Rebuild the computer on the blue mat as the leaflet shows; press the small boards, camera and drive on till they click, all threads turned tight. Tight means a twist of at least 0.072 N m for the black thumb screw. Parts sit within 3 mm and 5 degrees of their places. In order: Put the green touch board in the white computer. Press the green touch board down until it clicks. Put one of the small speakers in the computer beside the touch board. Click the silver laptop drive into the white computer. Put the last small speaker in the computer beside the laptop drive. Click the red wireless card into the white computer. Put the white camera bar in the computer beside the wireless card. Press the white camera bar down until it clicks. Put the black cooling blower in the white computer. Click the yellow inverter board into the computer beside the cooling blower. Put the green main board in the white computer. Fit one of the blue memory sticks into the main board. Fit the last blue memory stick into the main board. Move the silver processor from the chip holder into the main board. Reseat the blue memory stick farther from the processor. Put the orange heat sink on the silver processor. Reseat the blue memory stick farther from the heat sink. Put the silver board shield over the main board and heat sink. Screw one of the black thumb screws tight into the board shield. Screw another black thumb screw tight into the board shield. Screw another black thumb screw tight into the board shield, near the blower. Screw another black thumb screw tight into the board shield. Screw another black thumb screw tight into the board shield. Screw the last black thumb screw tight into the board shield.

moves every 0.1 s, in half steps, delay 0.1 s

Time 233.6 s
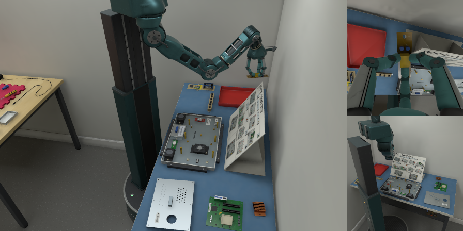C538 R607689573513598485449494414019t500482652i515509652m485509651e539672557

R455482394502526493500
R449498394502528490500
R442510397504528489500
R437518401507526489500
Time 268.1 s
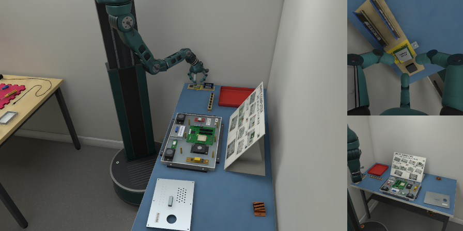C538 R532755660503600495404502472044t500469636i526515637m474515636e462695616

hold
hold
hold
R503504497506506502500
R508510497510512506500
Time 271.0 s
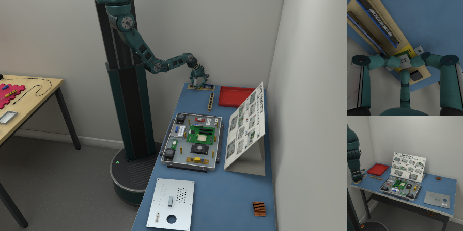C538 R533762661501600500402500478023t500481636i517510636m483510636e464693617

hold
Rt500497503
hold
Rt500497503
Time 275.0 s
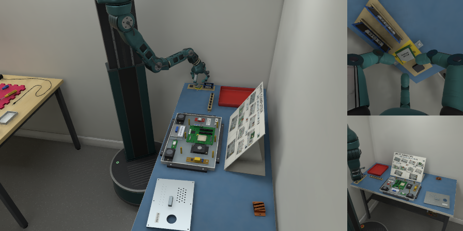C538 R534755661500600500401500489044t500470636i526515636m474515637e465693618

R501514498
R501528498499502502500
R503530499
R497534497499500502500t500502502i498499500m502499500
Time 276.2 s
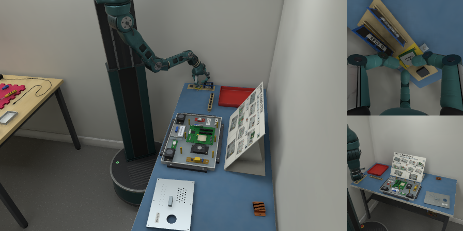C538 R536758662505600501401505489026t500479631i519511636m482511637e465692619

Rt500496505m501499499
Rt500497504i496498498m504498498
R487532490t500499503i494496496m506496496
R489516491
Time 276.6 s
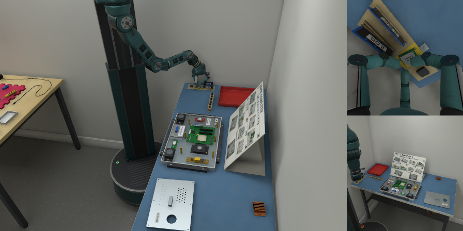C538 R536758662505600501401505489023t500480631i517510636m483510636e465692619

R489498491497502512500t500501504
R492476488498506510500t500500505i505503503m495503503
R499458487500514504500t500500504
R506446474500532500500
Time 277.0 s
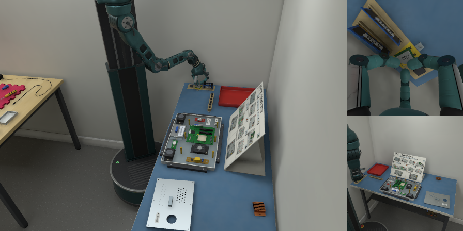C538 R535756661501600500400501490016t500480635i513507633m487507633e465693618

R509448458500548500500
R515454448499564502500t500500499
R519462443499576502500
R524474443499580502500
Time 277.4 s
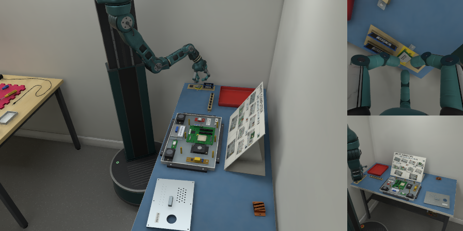C538 R536746653501600501402501522024t500480637i518510636m482510636e466693617

R524484441499582502500
R524494441499582502500
R524502441499582502500
R524506441499580502500
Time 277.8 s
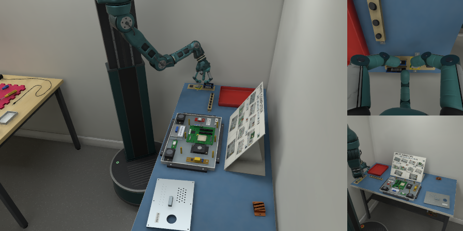C538 R541742641501600501430500572024t500480636i518510636m482510636e473689618

R523506440500582500500
R523506438500582500500
R522506436500582500500
R522506436501580498500
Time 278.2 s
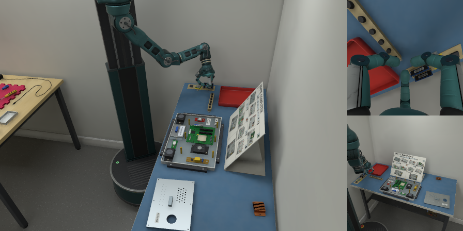C538 R546743629501600501481499598024t500480636i518510636m482510636e483683617

R522508436502580494500
R523510434505582493500
R521512433507580494500
R520512430508580492500
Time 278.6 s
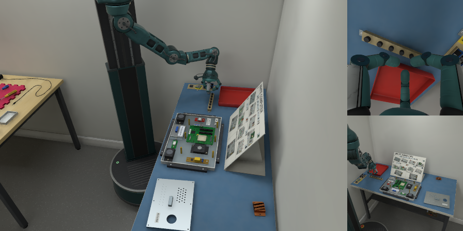C538 R551745616504600502538497593024t500480636i518510636m482510636e493676612

R518510431508580490500
R514510430508582490500
R509508430509582493500
R505508431509582495500
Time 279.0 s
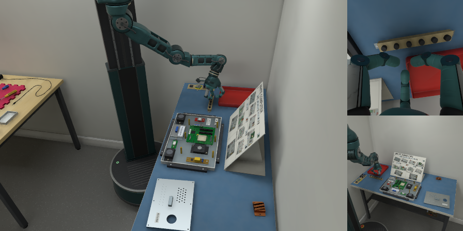C538 R555747602512599503581489557024t500480636i518510636m482510636e499671602

R500506431509580495500
R498506432507580499500
R493504432506582500500
R491500433506582502500
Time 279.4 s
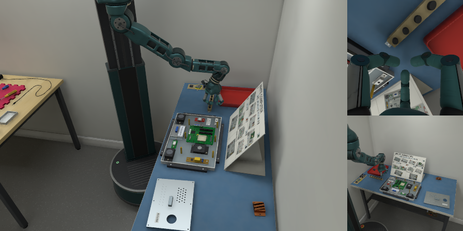C538 R555749588516599501599484502024t500480636i518510636m482510636e500671590

R487498436507580503500
R486494440507580505500
R483490441507580505500
R481488442508580506500
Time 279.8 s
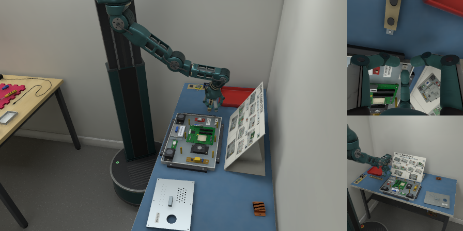C538 R553748574513599496584487447024t500480636i518510636m482510636e498671580

R477484441508582506500
R474482437508582506500
R470480436507582505500
R467480434507582503500
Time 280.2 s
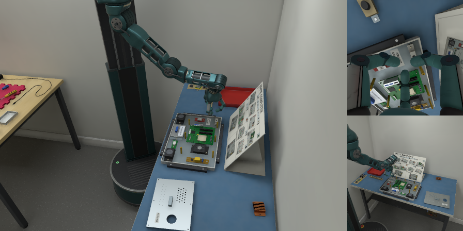C538 R548745562506600497541494409024t500480636i518510636m482510636e491676571

R467482434507580503500
R467486432507580503500
R470490431505582504500
R472496432504582502500
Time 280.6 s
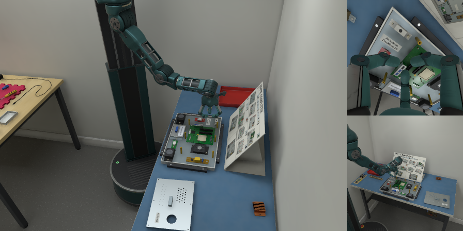C538 R542741549503600499485500401024t500480636i518510636m482510636e481682565

R472500437503582499500
R471506438503582499500
R471510440501580498500
R474516448502572496500
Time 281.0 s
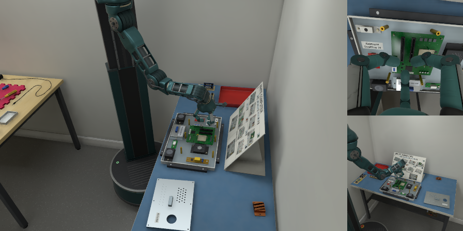C538 R536741535502600501433502426024t500480636i518510636m482510636e471688563

R477522456503562497500
R481530466503548499500
R487534475503534499500
R492528488502518501500
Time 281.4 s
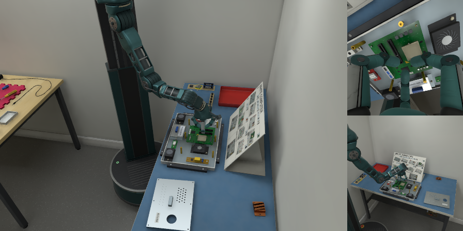C538 R531745526504600502407505463024t500480636i518510636m482510636e465691563

R498516495500506500500
R500508500
hold
hold
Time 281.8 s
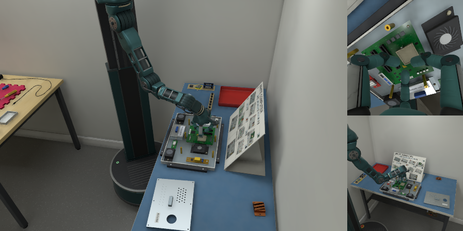C538 R530750524504600503405505470024t500480636i518510636m482510636e464692563

hold
R494506504496500494500
R486512507491500490500
R486512507
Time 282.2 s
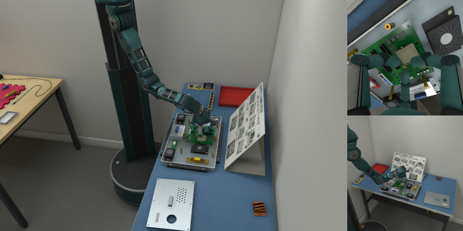C538 R530751525507600501405507470024t500480636i518510636m482510636e463692564

R494506504
R500508500
R500514500
hold
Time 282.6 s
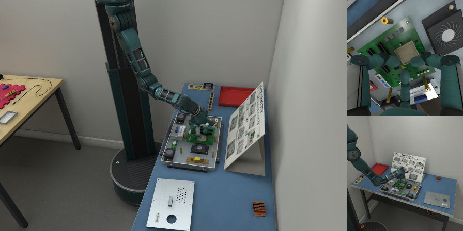C538 R528753525509600499405508470024t500480636i518510636m482510636e459694567

R500504500
hold
hold
R500496500
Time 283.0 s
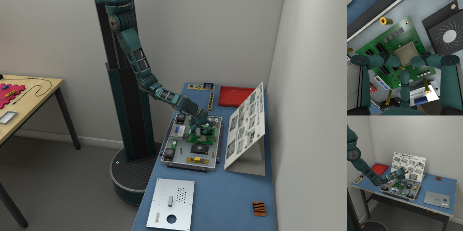C538 R528753525509600499405508470024t500480636i518510636m482510636e459694567

R500492500
R500490500
R500488500
R500490500
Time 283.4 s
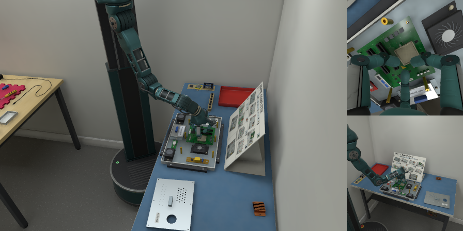C538 R528752525509600499405508470024t500480636i518510636m482510636e459694567

R500494500
hold
R500498500
hold
hold
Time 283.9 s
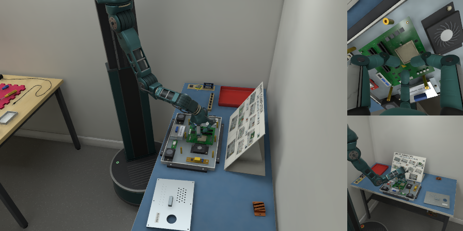C538 R529751525509600499405508470024t500480636i518510636m482510636e459694567

hold
R498504506488498502500
R494510510479498504500
R492514514474500506500
R493514512475500507500
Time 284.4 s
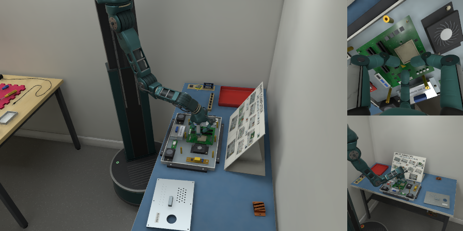C538 R528752526508599492405505469024t500480636i518510636m482510636e458696570

R495514507485500505500
R499516502
R500518500
R500516500
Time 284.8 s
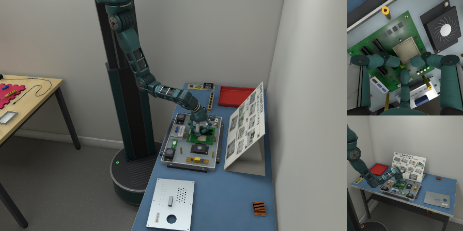C538 R527755527504598480405498469024t500480636i518510636m482510636e456698574

hold
hold
hold
R500496500
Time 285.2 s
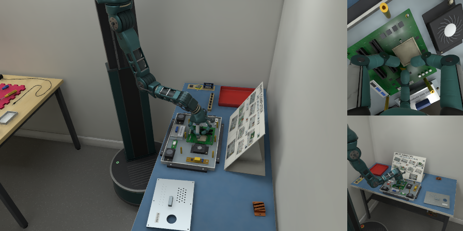C538 R527757527504598481405498469024t500480636i518510636m482510636e456698574

R500494500
R500490500
R500490500
R500490500
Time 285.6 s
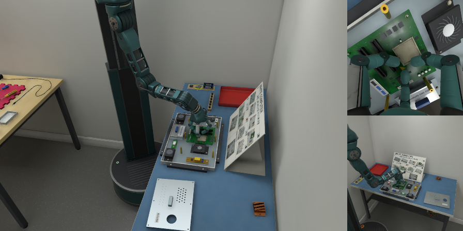C538 R527755527504598481405498469024t500480636i518510636m482510636e456698575

hold
R500496500
R500498500
hold
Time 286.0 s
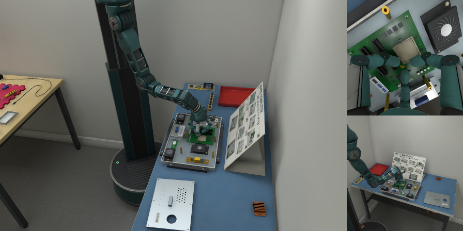C538 R527754527504598481405498469024t500480636i518510636m482510636e456698574

hold
R493504501501500503500
R488510504504500506500
R490518504
R496520500
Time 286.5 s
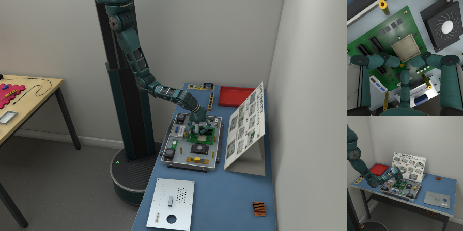C538 R525755528502598482405496469024t500480636i518510636m482510636e456698574

R500520500
R499518502
hold
R497508503t500499502i500500501
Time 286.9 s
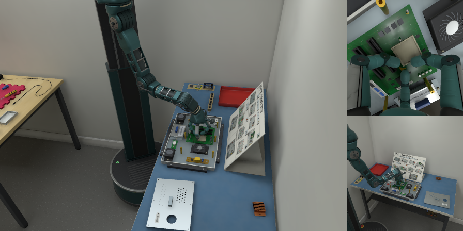C538 R526758528502598482405496469024t500481635i518510636m482510636e457697574

R496506505t500498502
hold
R494508504t500498502
Ri499499500
Rt500498502
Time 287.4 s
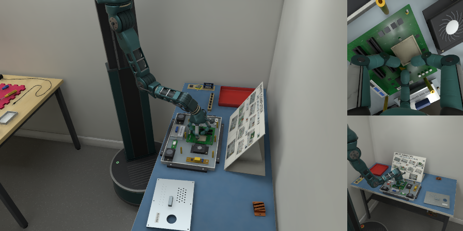C538 R526758528503598482405497469024t500481635i518510637m482510636e456697574

R493508501t500498502
hold
Rt500498502
R496508500t500498502
hold
R497508501
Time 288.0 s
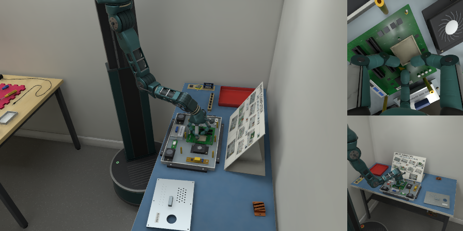C538 R525758527503598482405497469024t500480636i517510637m482510636e456697574

Rt500498502i500500499
R498508504
hold
R498510504t500497503
R497510503
Rt500496503
R496512505
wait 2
R497508503
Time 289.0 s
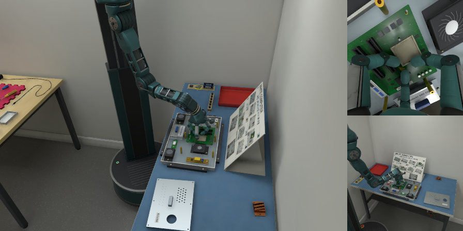C538 R526758527503598482405498469024t500480636i518510636m482510636e456697574

R497504503t500495503
R497500503
R497496503
R497494503i499500500
R498494504t500498501
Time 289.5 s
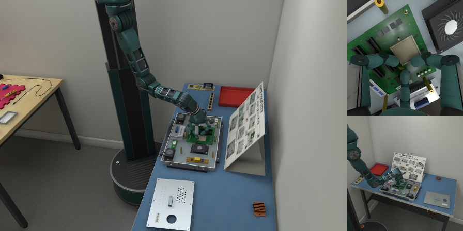C538 R525757527502598482405497469026t500478638i518510637m482510636e456697574

R498496504
Rt500503498
Ri498499499
Rt500503498
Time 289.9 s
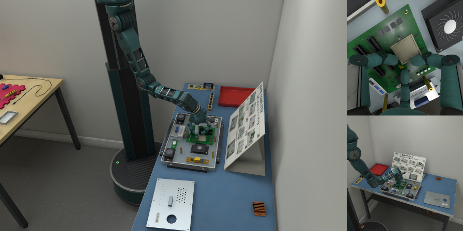C538 R525757528502598482405496468027t500476638i519511637m482510636e456697574

hold
Ri497498498
R499496502
R498482504
R498468504502496501500
